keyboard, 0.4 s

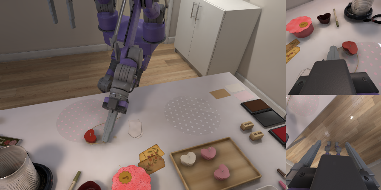R -304 311 816, 0 100 0, -90 0 44, 80. L -102 561 439, -23 59 -77, -96 0 28, 0. Camera 583, 3 64 77, 100 -5 0

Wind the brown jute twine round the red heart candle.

L> d1 w7
